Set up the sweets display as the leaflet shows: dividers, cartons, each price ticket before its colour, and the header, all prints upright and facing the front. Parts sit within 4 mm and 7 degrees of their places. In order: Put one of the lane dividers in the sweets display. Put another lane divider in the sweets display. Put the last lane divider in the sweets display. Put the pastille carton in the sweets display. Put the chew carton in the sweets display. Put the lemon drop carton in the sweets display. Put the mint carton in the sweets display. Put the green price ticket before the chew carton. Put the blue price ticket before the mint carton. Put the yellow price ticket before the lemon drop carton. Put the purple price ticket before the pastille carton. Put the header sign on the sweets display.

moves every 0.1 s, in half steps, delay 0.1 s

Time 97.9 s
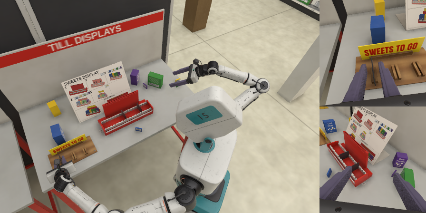C553 R534742482420557518522500598100e660721455 L375796367456558569584500554029e471758285

hold
hold
L496510505
L492520511
L490532517
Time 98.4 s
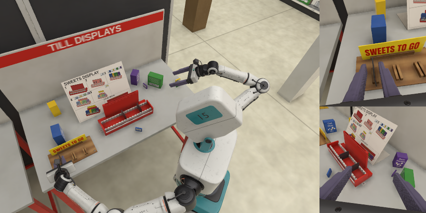C553 R534742482420557518522500598100e660721455 L375797368456558569584500554029e470758285

L487538520
L488538519502498501500
L490530517
L492522511
L495514506
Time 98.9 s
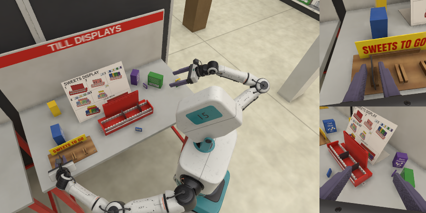C553 R534742482420557518522500598100e660721455 L372807373455557569584500555029e470763295

hold
hold
L500500500500500500472
hold
hold
hold
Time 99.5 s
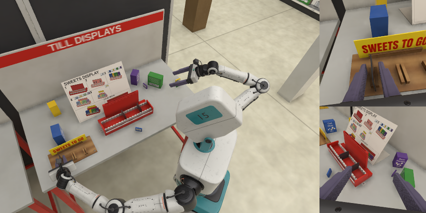C553 R534742482420557518522500598100e660721455 L371808374455557569584500555026e470763296

hold
hold
hold
hold
L498486499
L500472500
